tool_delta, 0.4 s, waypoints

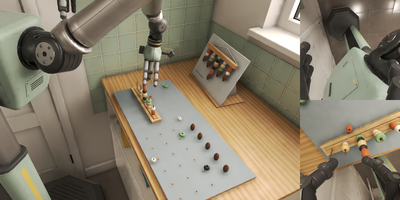R -5 564 891, -17 98 -5, 8 -4 -100, 41, tips 0 -30 145, 23 103 129, 0 28 147, -23 101 131. L -282 247 783, -10 98 -19, 23 -16 -96, 126, tips 0 76 145, 23 -74 147, 0 -74 147, -23 -74 147. Camera 728, 1 63 78, 100 -1 0

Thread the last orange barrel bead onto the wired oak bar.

R526500574490495451499t500500500i500501500m500500500r500502498 L500500500
